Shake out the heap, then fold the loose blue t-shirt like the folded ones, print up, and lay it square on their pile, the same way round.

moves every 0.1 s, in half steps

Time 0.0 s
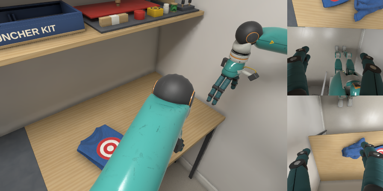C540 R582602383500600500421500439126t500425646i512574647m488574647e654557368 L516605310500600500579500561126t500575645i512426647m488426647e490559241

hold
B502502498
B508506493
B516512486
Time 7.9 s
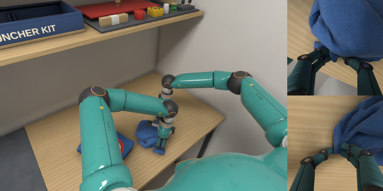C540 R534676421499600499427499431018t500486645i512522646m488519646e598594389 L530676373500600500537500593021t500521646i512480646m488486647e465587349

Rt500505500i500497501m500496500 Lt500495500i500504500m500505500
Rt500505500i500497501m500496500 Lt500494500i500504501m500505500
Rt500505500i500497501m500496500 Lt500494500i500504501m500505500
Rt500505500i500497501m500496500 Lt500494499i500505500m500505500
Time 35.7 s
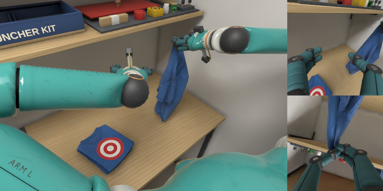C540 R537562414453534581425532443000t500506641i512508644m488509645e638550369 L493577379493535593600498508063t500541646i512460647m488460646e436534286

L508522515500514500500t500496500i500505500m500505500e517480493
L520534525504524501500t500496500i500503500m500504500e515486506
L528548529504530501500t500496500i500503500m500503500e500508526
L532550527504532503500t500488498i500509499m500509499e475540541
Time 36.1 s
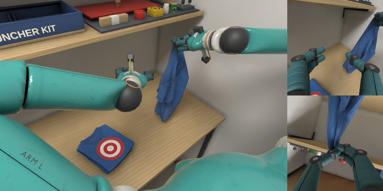C540 R537563414453534581425532443000t500506641i512508644m488509645e638550369 L497584384507534594600499493052t500535646i512466647m488466647e438532288

L530546527506532501500t500496499i500504499m500503499e458562546
L528544527506532501500t500502500i500499500m500499500e457572544
L529536523506530499500t500505501m500496501e462568536
L532536517504528499500e460578534
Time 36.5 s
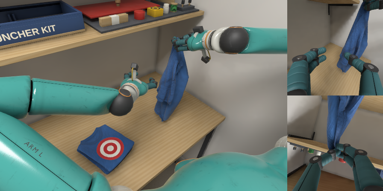C540 R536562414453534581425532443000t500506641i512508644m488509645e638550369 L504594389529530591595500470047t500533645i512469646m488468646e430546297

L532530513504528499500e459590530
L535536510502528498500e462602533
Re500500500 L539536508504530499500e469602531
L546538505504532499500e479598531
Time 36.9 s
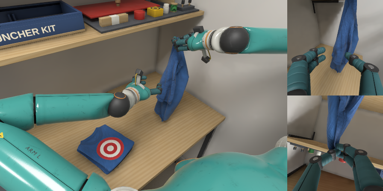C540 R536562414453534581425532443000t500506641i512508644m488509645e638550369 L513601391548527583587500450049t500534646i512468646m488467647e422566304

L548534504505530497500e487580528
L540526502503526496500e498556524
L528520500502518498500e499538516
L514510498502510500500e501520508
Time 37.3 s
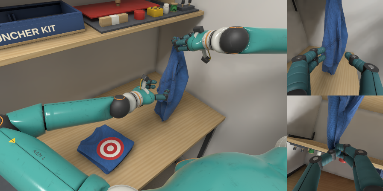C540 R537562414453534581425532443000t500506641i512508644m488509645e638550369 L522607392563524573576500435049t500534646i512467646m488467647e421579310

L504504499
hold
hold
hold
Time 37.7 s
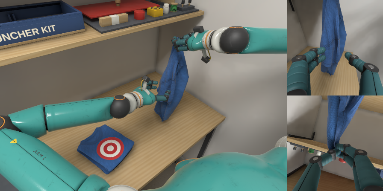C540 R537562414453534581425532443000t500506641i512508644m488509645e638550369 L522607391564524572575500434049t500534646i512467646m488467647e421580310

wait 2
L508494501500498500500t500497500i500502500m500503500
L516490503500494498500t500490500i500510500m500505500
L523484506500492498500t500495500m500505500e512514526
L527482510500490500500t500495500i500505500m500505500e515520533
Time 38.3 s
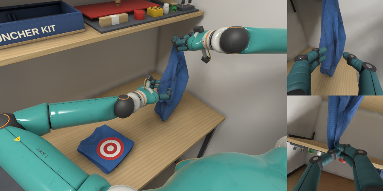C540 R537562414453534581425532443000t500506641i512508644m488509645e638550369 L525605392562524575577499436038t500527646i512474646m488471647e423581313

L528484513502488500500t500496500i500503500m500505500e522524540
L528488515502488500500t500499500i500500501m500501500e524528540
L526494516500490498500t500493498i500506499m500505499e526532541
L523494518502490498500t500499500i500501500m500503500
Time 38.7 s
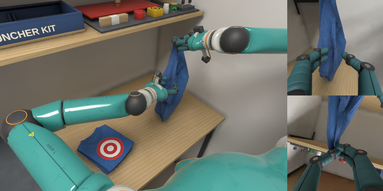C540 R537562414453534581425532443000t500506641i512508644m488509645e638549369 L531602395556523580582500443031t500524645i512477647m488475647e428586322

L523500520502490498500t500493499i500505499m500506499
L523498524502492498500t500501501i500499500m500501500
L518504527502494500500
L514506529502494500500
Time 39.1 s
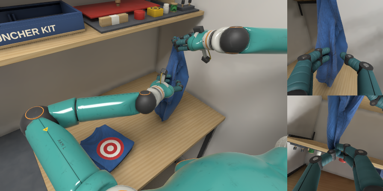C540 R537562414453534581425532443000t500506641i512508644m488509645e638550369 L535602401551522583585500448026t500522645i512479646m488478646e434590329

L512506524502494500500t500502500
L509506518
L504504511500498500500
hold
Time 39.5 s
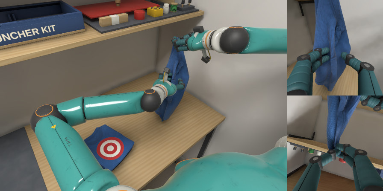C540 R537562414453534581425532443000t500506641i512508644m488509645e638550369 L537603405548521585587500450028t500524645i512478646m488478646e437592332

hold
hold
hold
hold
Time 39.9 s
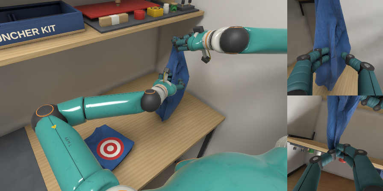C540 R536562414453534581425532443000t500506641i512508644m488509645e638550369 L537603405548521585587500451028t500524645i512478646m488478646e437592332

hold
hold
hold
hold
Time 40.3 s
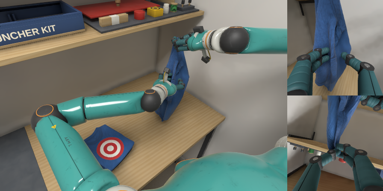C540 R537562414453534581425532443000t500506641i512508644m488509645e638550369 L537603405548521585587500451028t500524645i512478646m488478646e437592332

hold
hold
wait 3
Lt500495500i500504500m500504500
hold
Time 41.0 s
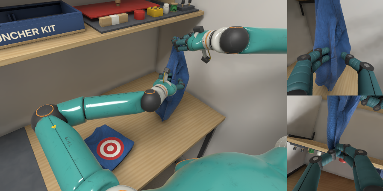C540 R537562414453534581425532443000t500506641i512508644m488509645e638550369 L537603405548521585587500451025t500522645i512479646m488479646e437592332

L500500502t500495500i500504500m500504500
Lt500495500i500504500m500504500
Lt500495500i500504500m500504500
Lt500495500i500504500m500504500
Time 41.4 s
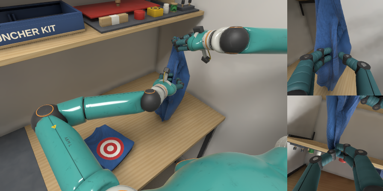C540 R537562414453534581425532443000t500506641i512508644m488509645e638550369 L537603405548521585587500451014t500515645i512484646m488484646e437592332

Lt500495500i500504500m500504500
Lt500495500i500504500m500504500
Lt500495500i500504500m500504500
Lt500495500i500504500m500504500
